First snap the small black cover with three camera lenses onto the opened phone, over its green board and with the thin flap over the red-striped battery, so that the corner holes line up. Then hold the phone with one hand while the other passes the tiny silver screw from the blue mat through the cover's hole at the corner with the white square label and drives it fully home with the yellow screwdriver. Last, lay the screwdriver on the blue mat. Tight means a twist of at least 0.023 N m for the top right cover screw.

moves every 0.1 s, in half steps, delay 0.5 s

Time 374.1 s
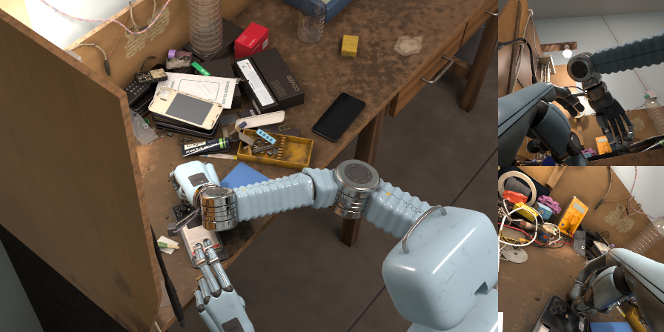C552 R464839493497600506463493593001t516578626i525595628m506596627r489590622l472593607e551813478 L483838446478536591540588474108t514471626i525345628m506345627r491437572l479439562e527887331

hold
Ri500498499m500499499r500501500l500501500
R500498500t501500500i500502500m500502500r500506500l500507500
Rt500497500i500507500m500507500r500510500l499512500
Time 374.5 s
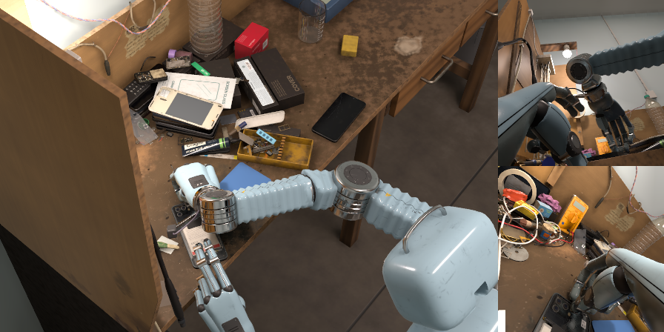C552 R464840493497600506464493593001t516578626i525595628m506596627r489590622l472593607e550813478 L483838446479536591539588474108t514471626i525345628m506345627r491437572l479439562e527887331

Rt500495500i500508500m500507500r500510500l501511500
Ri500507499m500507500r500509500l501509499
Rt500498500i500505499m500505500
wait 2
Ri499500500
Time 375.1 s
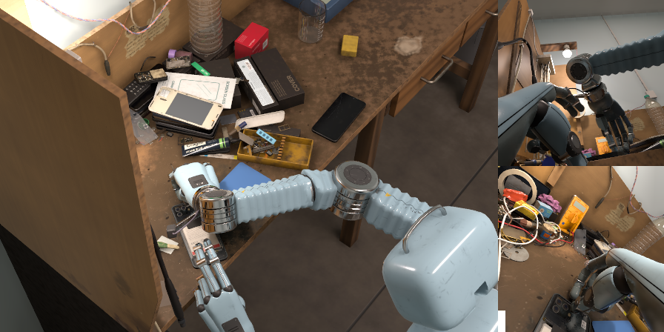C552 R464840493497600506464493593006t516577626i525599628m506600627r489598623l472601607e550813478 L483838446479537591540588474108t514471626i525345628m506345627r491437572l479439562e527887331

R501496499m500499500
R501492499
R501488499i500499500
R501484501i500498500m501499500
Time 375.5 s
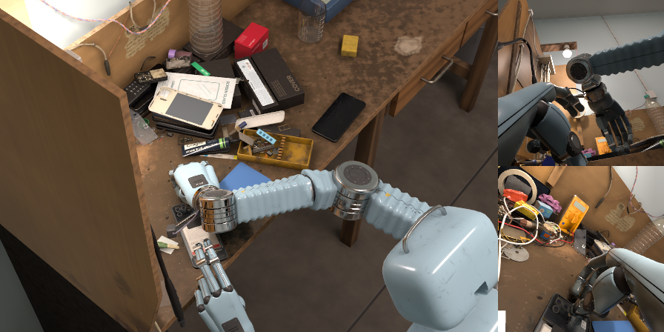C552 R464840493497600506464493593015t516574626i525606627m506606627r489604623l473608606e550813478 L483838446479537591540588474108t514471626i525345628m506345627r491437572l479439562e527887331

R501480501500496500500m501499500
R500482503500486500500i500498500m500499500
R499486504499478499500m500499500e521492527
R498492507499472499500i500498500e526496536
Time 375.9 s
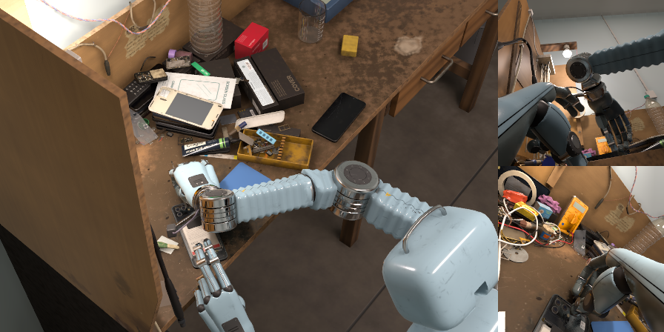C552 R464839493497600506464493593015t516574626i525606627m506605627r489605623l473608606e550813478 L483838446479537591540588474108t514471626i525345628m506345627r491437572l479439562e527887331

R499494504499466499500i500499500e535502542
R498498507496464499500
R498496507497464500500i500501500
R498498507499464499500
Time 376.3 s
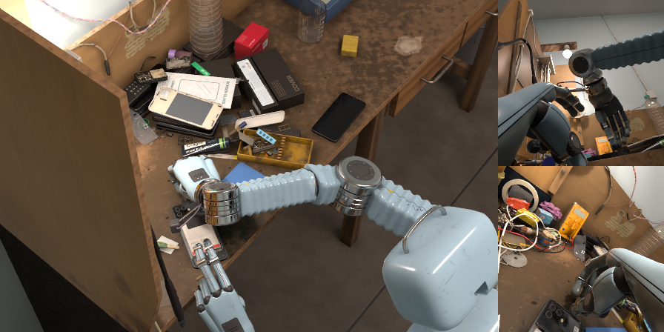C552 R464836493497600506457493590014t516574626i525604627m507604627r489605623l473608606e551811479 L483838446479536591539588474108t514471626i525345628m506345627r491437572l479439562e527887331

R498498507499464499500
R499496504497464500500
R498498507497464500500
R498500507499464499500
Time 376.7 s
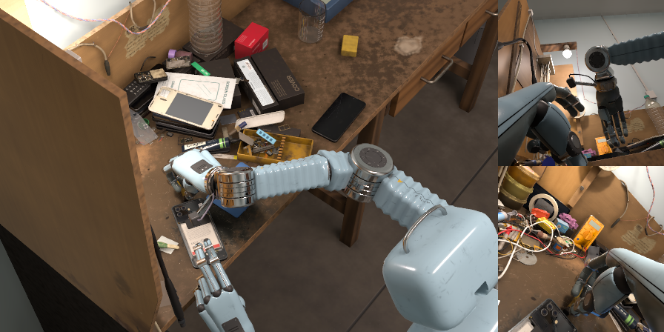C552 R464835494497600504436495576013t516574626i525603627m507604627r489605623l473608606e558811487 L483838446479536591539588474108t514471626i525345628m506345627r491437572l479439562e528887331

R498502507499464499500
R499500504500464500500
R500500506500466500500
R498500507499466499500
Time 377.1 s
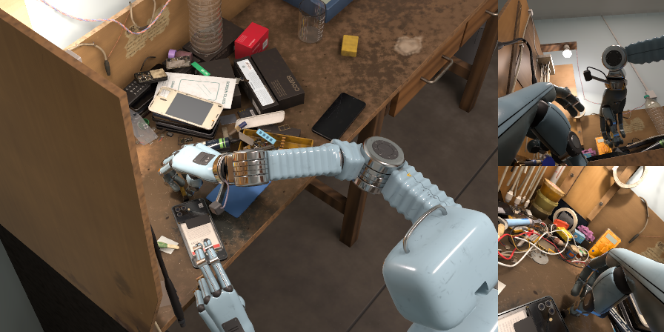C552 R463834496498600502417497556013t516574626i525604627m507604627r489605623l473608606e565813494 L483838446479537591539588474108t514471626i525345628m506345627r491437572l479439562e528887331

R498502507499464499500
R497502506499464499500
R497500506500464500500
R499500504500466500500
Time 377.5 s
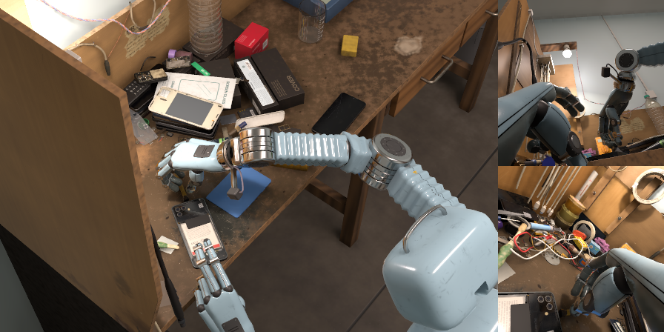C552 R463835497498600501405498530013t516574626i525604627m507604627r489605623l473608606e569815498 L483838446479537591540588474108t514471626i525345628m506345627r491437572l479439562e528887331

R500500506500468500500
R499498504500474500500
R500500503500482500500
hold
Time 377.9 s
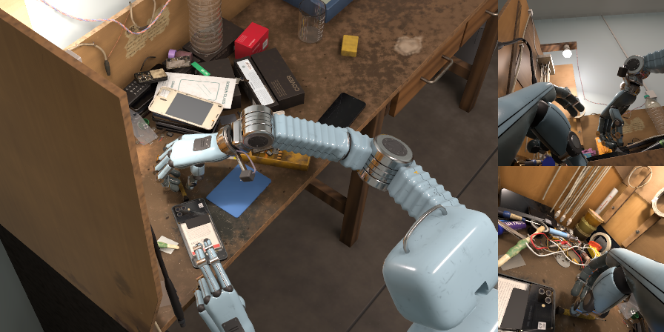C552 R462835498500600500400500503013t516574626i525604627m507604627r489605623l473608606e570816498 L483838446479537591540588474108t514471626i525345628m506345627r491437572l479439562e528887331

R500500500500498500500
hold
hold
Rt500502500i500496500m500497500
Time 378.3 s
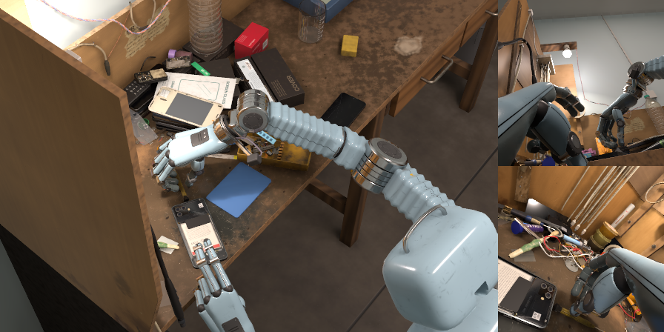C552 R462835499500600500402500481013t516574626i525604627m507604627r489605623l473608606e566816495 L483838446479537591540588474108t514471626i525345628m506345627r491437572l479439562e528887331

hold
hold
Rt501502500
Rt501502500
hold
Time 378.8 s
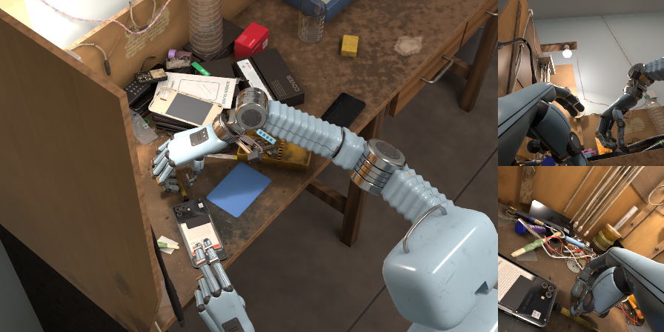C552 R461835499500600500402500478013t516574626i525604627m507604627r489605623l473608606e565815495 L483838446479537591540588474108t514471626i525345628m506345627r491437572l479439562e528887331

Rt500502500
Rt500502499
hold
Rt500502499
Rt500502499
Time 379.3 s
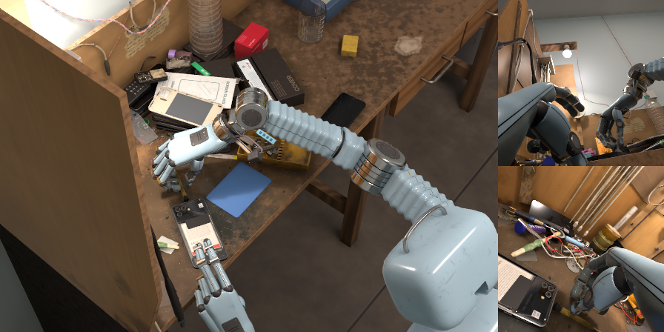C552 R461835499500600500402500479007t517577626i525600627m507601627r489605623l473608606e565815495 L483838446479537591540588474108t514471626i525345628m506345627r491437572l479439562e528887331

hold
Rt500501500
R499504504501496499500
R496510507501494499500
R493518510499490499500
R490522513500488497500
R493522510501492499500
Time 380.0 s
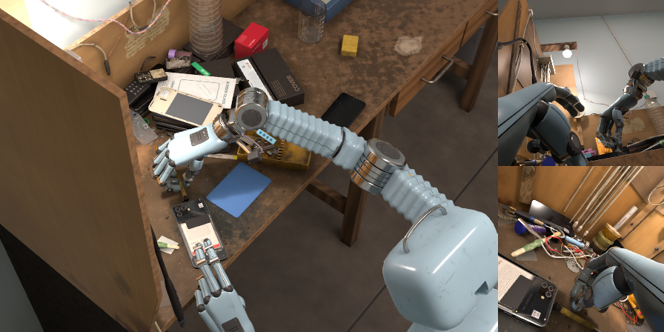C552 R461835500500600500402500479003t517581625i525600627m507601627r489605623l473608606e565815495 L483838446479537591540588474108t514471626i525345628m506345627r491437572l479439562e528887331

R497516503
R500512503
R500506500
hold
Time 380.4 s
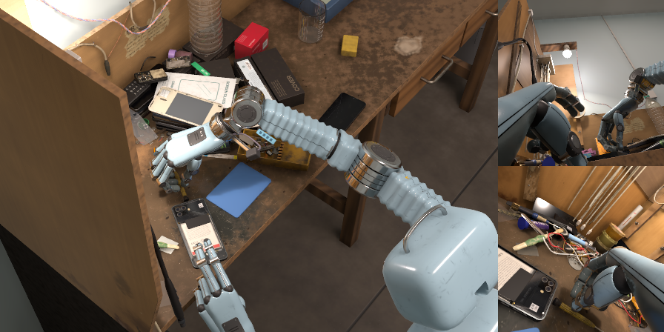C552 R460839502501600499404501473003t517581625i525600627m507601627r489605623l473608606e562814492 L483838446478537591540588474108t514471626i525345628m506345627r491437572l479439562e528887331

hold
hold
hold
hold
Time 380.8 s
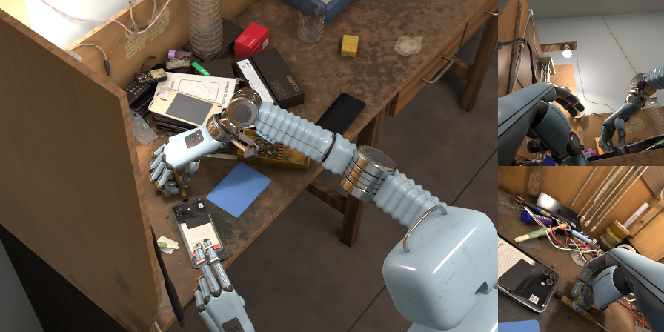C552 R459842502501600500404501470003t517581625i525600627m507601627r489605623l473608606e560814489 L483838446479537591540588474108t514471626i525345628m506345627r491437572l479439562e528887331

hold
hold
hold
hold
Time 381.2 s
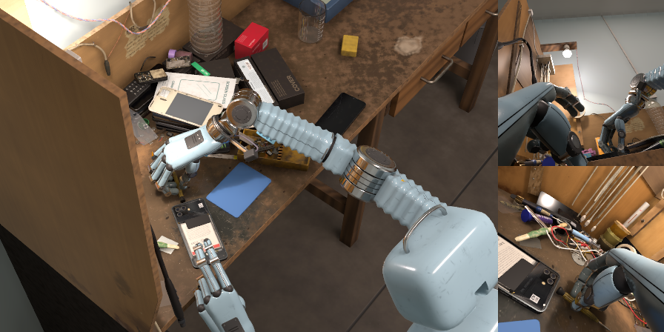C552 R459842502501600500404502471003t517581625i525600627m507601627r489605623l473608606e560815489 L483838446479537591539588474108t514471626i525345628m506345627r491437572l479439562e528887331

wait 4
R501496499t500492500i500507500m500507500r500503500l500503500
R500494500
R500494500501500496500t499490501r500503500
R499496499503500492500
R500496497t499496501
hold
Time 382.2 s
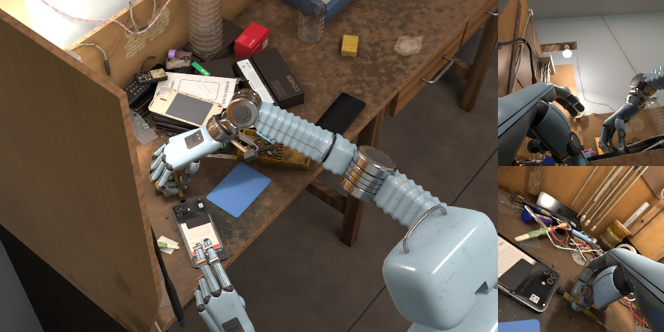C552 R459842502501600500404502471003t517581625i525600627m507601627r489605623l473608606e560814489 L483838446479537591540588474108t514471626i525345628m506345627r491437572l479439562e528887331

Rt500500501
Rt500501500
Rt500501500
hold
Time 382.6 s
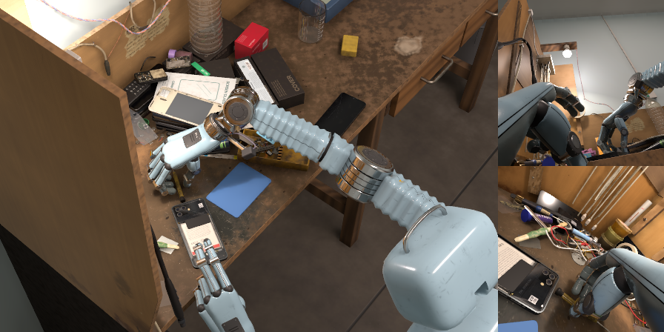C552 R459841502505600501405505471020t516571626i525607627m507608627r489608623l473610606e557811487 L483838446479536591540588474108t514471626i525345628m506345627r491437572l479439562e528887331

hold
Ri500493500m500493500
hold
hold
hold
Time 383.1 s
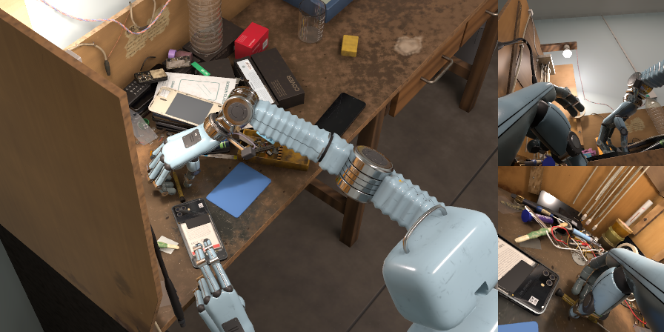C552 R459841502505600502405505471020t516571626i525607627m507608627r489608623l473610606e557811487 L483838446479537591540588474108t514471626i525345628m506345627r491437572l479439562e528887331

hold
hold
hold
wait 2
R497498500500502500500
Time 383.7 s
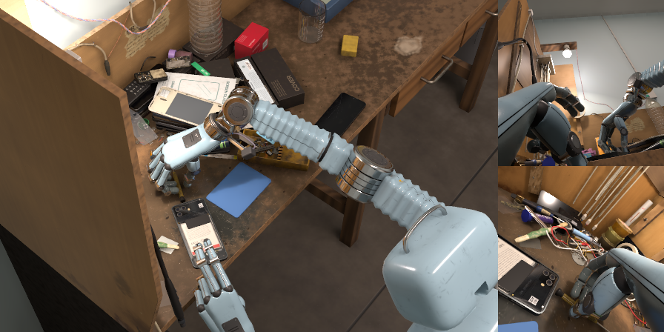C552 R460841502505600502405505471013t516571626i525600627m507601627r489608623l473610606e557811487 L483838446479537591540588474108t514471626i525345628m506345627r491437572l479439562e528887331

R494500500499504501500
R493500498500504503500
R496502499
R499504499
R500506500
R500506500
R501504499
R501502499
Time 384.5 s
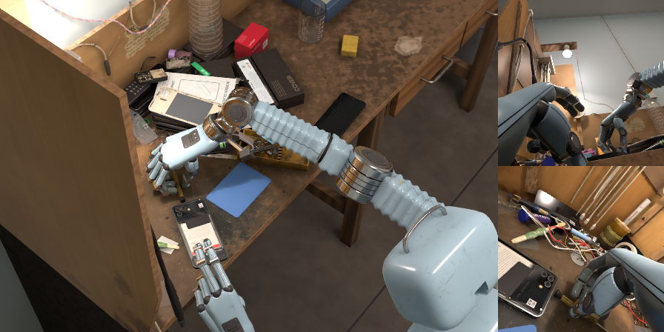C552 R458841502504600501404505473013t516571626i525600627m507601627r489608623l473610606e557811486 L483838446479537591540588474108t514471626i525345628m506345627r491437572l479439562e528887331

hold
hold
hold
R500500500
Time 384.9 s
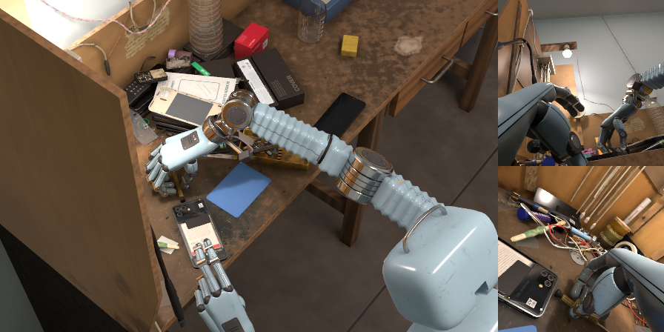C552 R458842502504600501404504473013t516571626i525600627m507601627r489608623l473610606e557812487 L483838446479537591540588474108t514471626i525345628m506345627r491437572l479439562e528887331

hold
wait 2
Ri500498499m500498499
hold
hold
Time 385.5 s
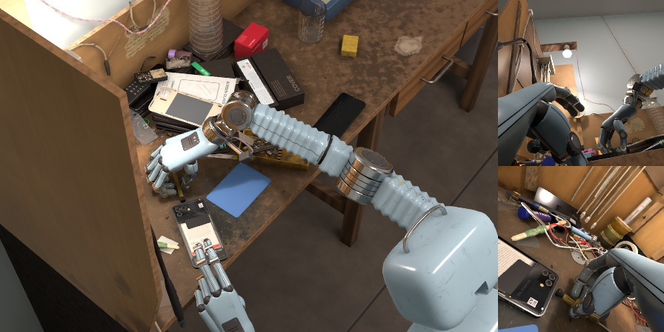C552 R458843502504600501404504473013t516571626i525600627m507601627r489608623l473610606e557813487 L483838446479537591539588474108t514471626i525345628m506345627r491437572l479439562e528887331

Ri500499500m500498499
hold
Rm500498499
R501500499m500498499
hold
R501500501m500498499
Rm500498499
hold
Rm500498499
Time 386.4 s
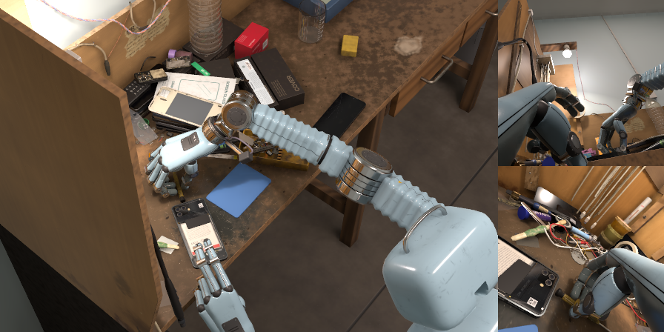C552 R458843502504600501404504473010t516571626i525597626m507597625r489608623l473610606e557813487 L483838446479537591540588474108t514471626i525345628m506345627r491437572l479439562e528887331

Rm500502501
hold
Ri500501501m500502501
Rm500502501
Rm500502501
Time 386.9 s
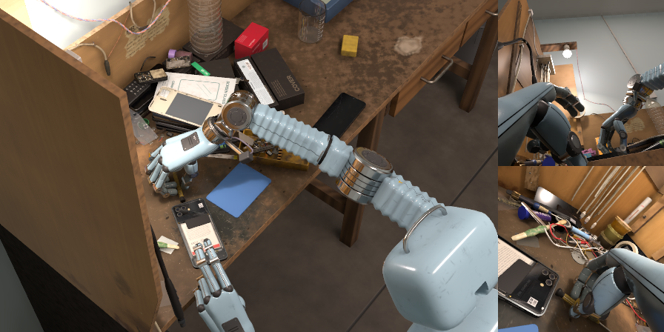C552 R458843502504600501404504473008t516571626i525597626m507595624r489608623l473610606e557813487 L483838446479537591540588474108t514471626i525345628m506345627r491437572l479439562e528887331

hold
Rm500502501
Rm500502501
Ri500501501m500502501
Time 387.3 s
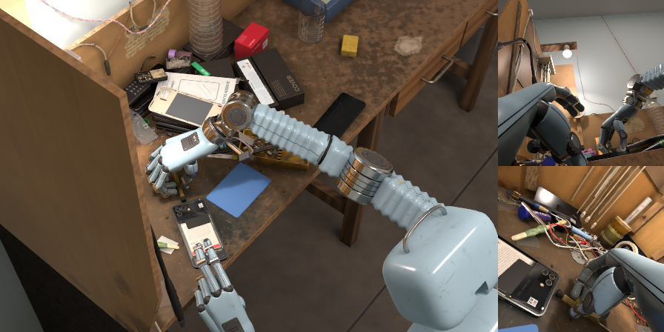C552 R458843502504600501404504473009t516571626i525598627m507596625r489608623l473610606e557813487 L483838446479537591540588474108t514471626i525345628m506345627r491437572l479439562e528887331

Rm500502501
Rm500502501
hold
hold
hold
R499500499
R496500499
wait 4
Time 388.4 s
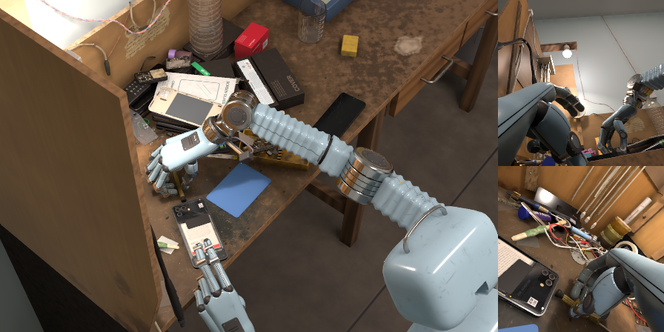C552 R458843502504600501404504473012t516571626i525598627m507601627r489608623l473610606e558813487 L483838446479536591539588474108t514471626i525345628m506345627r491437572l479439562e528887331

Ri501500500m500498499
hold
hold
Rm500498500
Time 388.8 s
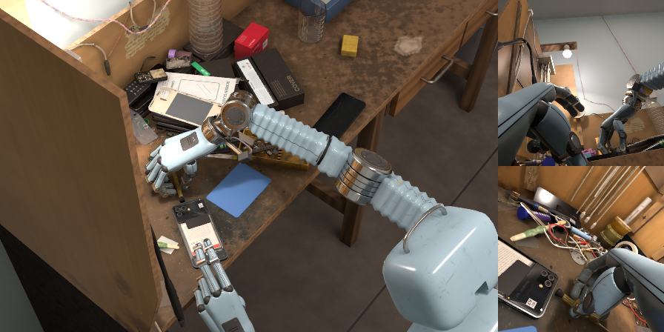C552 R458843502504600501404504473012t516571626i525598627m507601627r489608623l473610606e557812486 L483838446479537591540588474108t514471626i525345628m506345627r491437572l479439562e528887331

hold
hold
Rm500498500
hold
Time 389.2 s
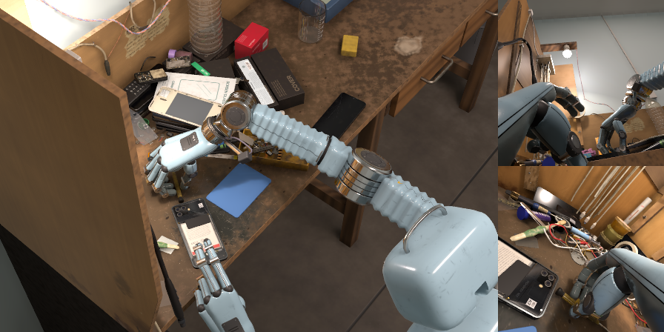C552 R458843502504600501404504473011t516571626i525598627m507600627r489608623l473610606e557812486 L483838446479537591540588474108t514471626i525345628m506345627r491437572l479439562e528887331

Rm500498499
Rm500498499
hold
hold
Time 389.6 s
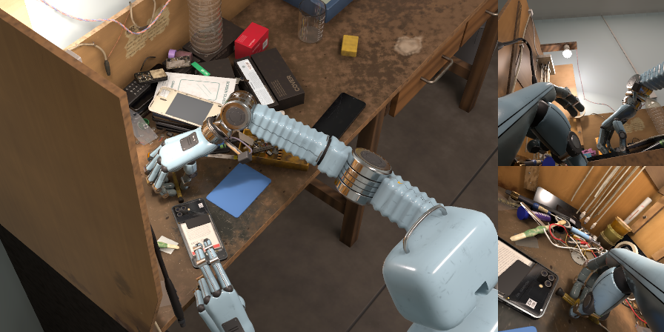C552 R458843502504600501404504473010t516571626i526598627m507597627r489608623l473610606e557812486 L483838446479537591540588474108t514471626i525345628m506345627r491437572l479439562e528887331

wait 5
Ri499498499m500498499
hold
Rm500498499
R500498500i500499500m500498499
Rm500498499
Rm500498499
Rm499498499
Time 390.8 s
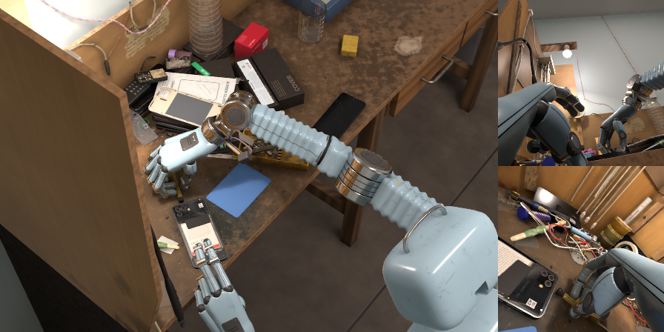C552 R458843502504600501404504473008t516571627i525597627m507594625r489608623l473610606e557812486 L483838446479537591540588474108t514471626i525345628m506345627r491437572l479439562e528887331

Rm499498499
Rm500498499
Rm500498499
hold
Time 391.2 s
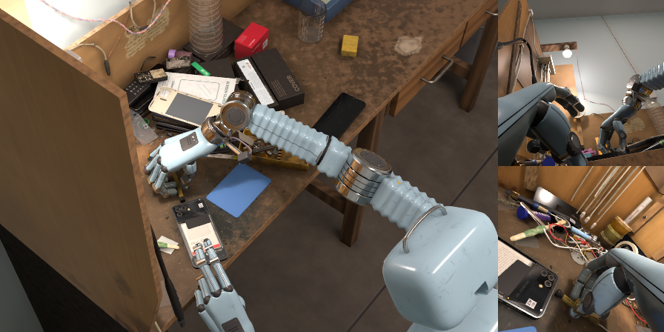C552 R457843502504600501404504473007t516571627i525595626m507592624r489608623l473610606e557812486 L483838446479537591540588474108t514471626i525345628m506345627r491437572l479439562e528887331

hold
hold
R501498499
hold
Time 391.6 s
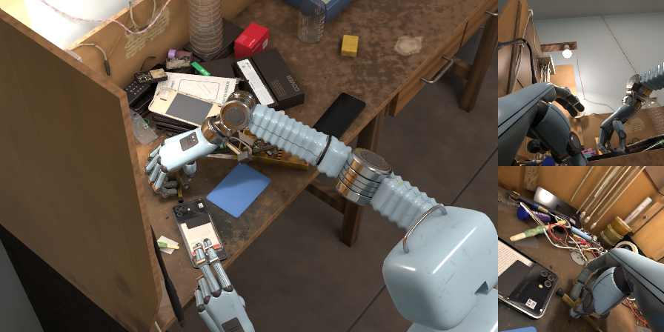C552 R457843502504600501404504473006t516570627i525595626m506590623r489608623l473610606e557812486 L483838446479537591540588474108t514471626i525345628m506345627r491437572l479439562e528887331

R500496500
R500496500
R501494499m500501500
hold
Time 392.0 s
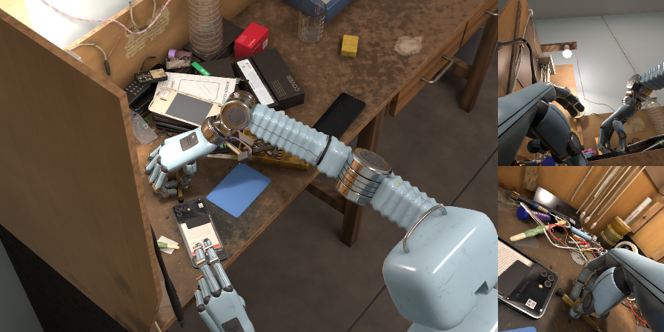C552 R457843502504600501404504473006t516570627i525595626m506590623r489608623l473610606e557812486 L483838446479537591540588474108t514471626i525345628m506345627r491437572l479439562e528887331

R500496500
hold
hold
hold
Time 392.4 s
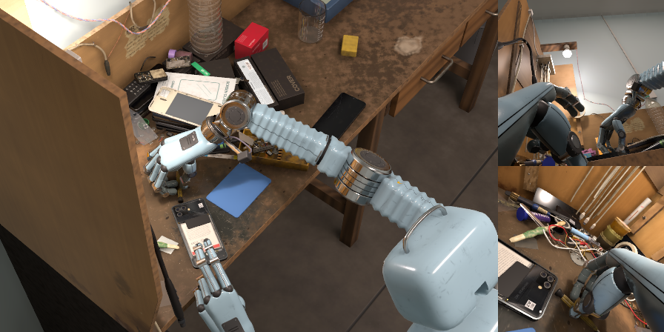C552 R457842502504600501404504473005t516571627i525595626m506589623r489608623l473610606e556812486 L483838446479537591540588474108t514471626i525345628m506345627r491437572l479439562e528887331

R501496499t500502500i500510501m500515505r500498500l500498500
R503492500499502501500t501500500i500511501m500516505r500499500l500500501
R507494504499510504500t500499500m500514504
R513498504498520507500t500499500i500504500r500501500l500501500e551534556
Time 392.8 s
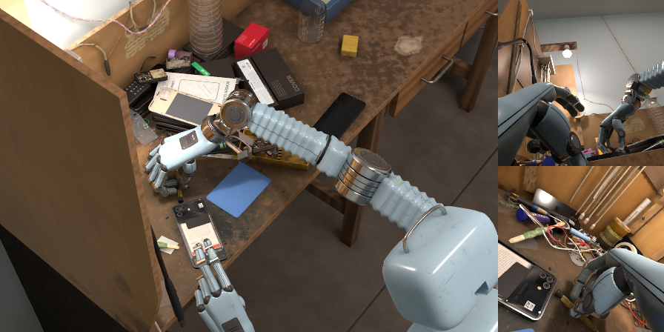C552 R457842502504600501404504473005t516571627i525595626m506590623r489608623l473610606e556811485 L483838446479537591540588474108t514471626i525345628m506345627r491437572l479439562e528887331

R511500503497520508500m500502500
R507500499498516507500
R501502499
R501502499499502501500
hold
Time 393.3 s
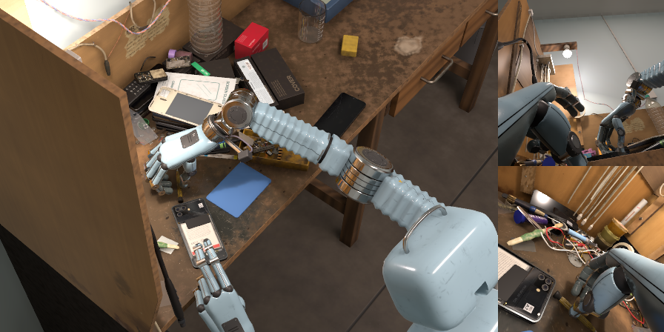C552 R458841502503600501403503476017t516571626i525605627m506605628r489607623l473610607e559813488 L483838446479536591540588474108t514471626i525345628m506345627r491437572l479439562e528887331

hold
hold
R500502500
R500504500
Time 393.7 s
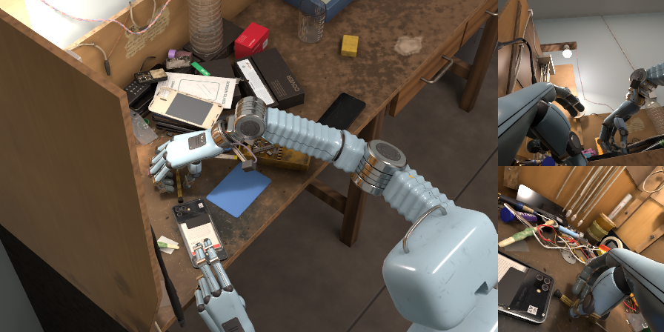C552 R459841503498600500401498488019t516571626i525607627m506607628r489608623l473610606e567818496 L483838446479537591539588474108t514471626i525345628m506345627r491437572l479439562e527887331

R500506500
R501506499
R501504499
hold
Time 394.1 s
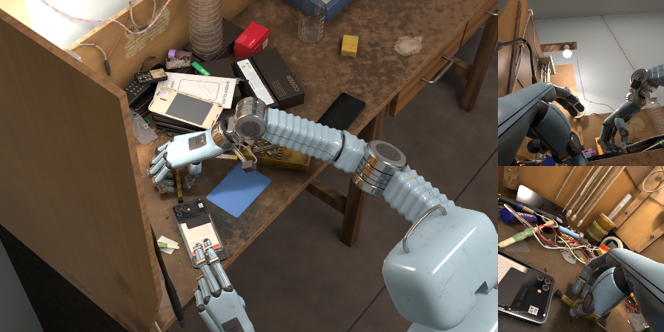C552 R459841502498600500401498488020t516571627i525607627m506607628r489608623l473610606e567818496 L483838446479537591540588474108t514471626i525345628m506345627r491437572l479439562e527887331

hold
hold
Rt500501500i500498500m500498500
hold
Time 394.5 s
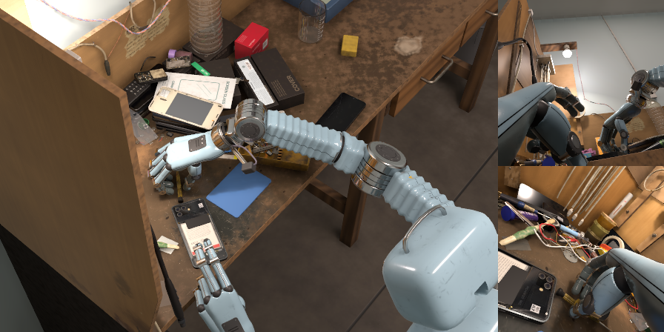C552 R459843502498600499401498488019t516571627i525607627m506607628r489608623l473610606e567819496 L483838446479537591540588474108t514471626i525345628m506345627r491437572l479439562e527887331

hold
Ri500498500m500498500
hold
R500502500
Ri500498500m500498500
hold
hold
Ri500498500m500498500
hold
hold
R500500500i500498500m500498500
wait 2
R500498500i500498500
hold
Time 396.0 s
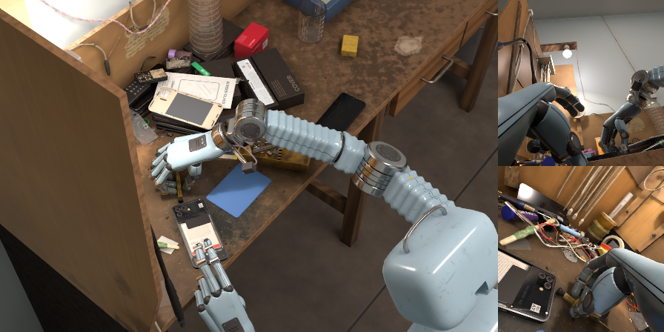C552 R459843502498600499401498488012t516572627i525600627m506600627r489608623l473610606e567819496 L483838446479537591540588474108t514471626i525345628m506345627r491437572l479439562e527887331

hold
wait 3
Rt500501500
hold
hold
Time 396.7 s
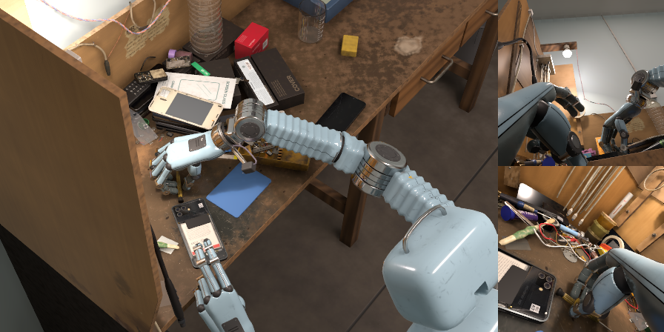C552 R459843502498600499401498488010t516572627i525598627m506599627r489608623l473610606e567819496 L483838446479537591540588474108t514471626i525345628m506345627r491437572l479439562e527887331

Rt500501500
Rt500501500
hold
Rt500501500
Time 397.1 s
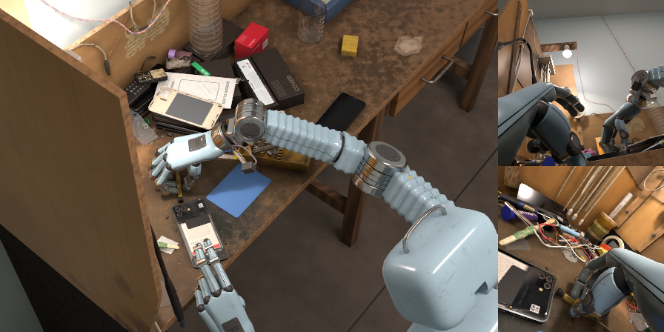C552 R459843502498600499401498488010t516572627i525598627m506599627r489608623l473610606e567819496 L483838446479537591539588474108t514471626i525345628m506345627r491437572l479439562e527887331

Rt500501500
Rt500501500
Rt500501500
Rt500501500
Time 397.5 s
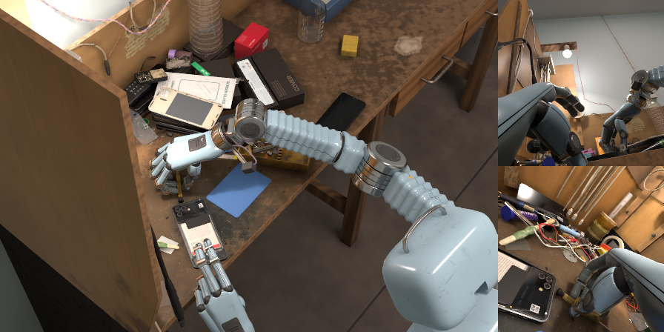C552 R459843502498600499401498488009t516573627i525598627m506599627r489608623l473610606e567819496 L483838446479537591539588474108t514471626i525345628m506345627r491437572l479439562e527887331

Rt500501500
Rt500501500
R500498500t500501500
R500496500t500501500
R501494499t500501500
R501494499t500501500
Rt500501500
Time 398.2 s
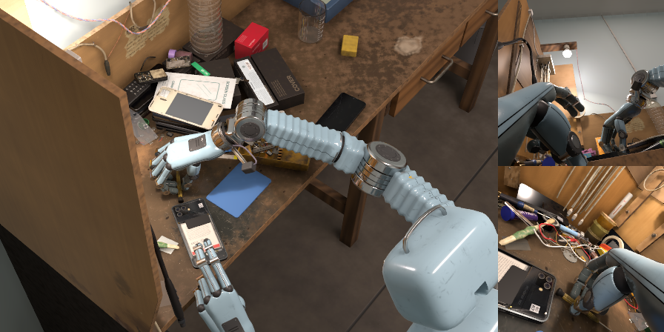C552 R459843502498600499401498488007t517575627i525598627m506599627r489608623l473610606e567819496 L483838446479537591540588474108t514471626i525345628m506345627r491437572l479439562e527887331

Rt500501500
Rt500501500
Rt500501500
Rt500501500
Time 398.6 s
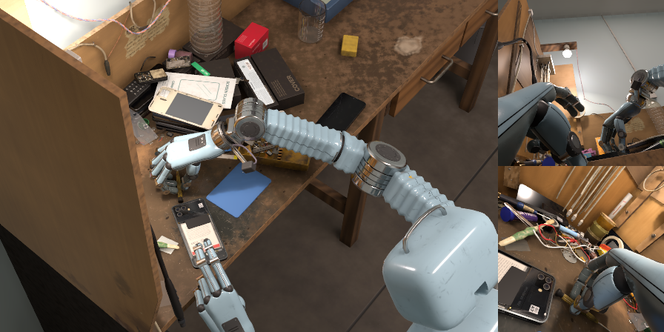C552 R459842502498600499401498488006t517576627i525598627m506599627r489608623l473610606e567819496 L483838446479537591540588474108t514471626i525345628m506345627r491437572l479439562e527887331

R500498500501500499500
R500500500500500494500
R500502500500500492500t500502500
R500504500
R501504499
R501502499501500499500t500499500
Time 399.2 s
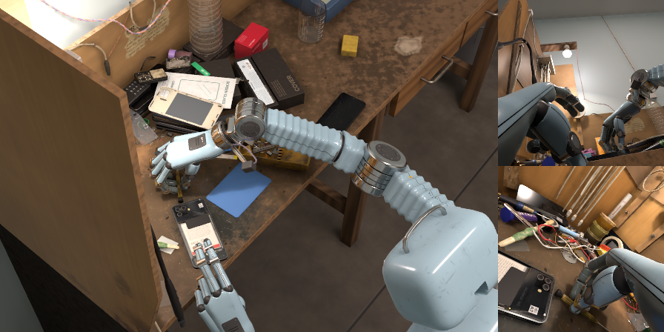C552 R459842502498600500401498488004t517577627i525598627m506599627r489608623l473610606e567818496 L483838446479537591540588474108t514471626i525345628m506345627r491437572l479439562e527887331

R501502501
R500502500t501500500i500499500
Rt500501500
hold
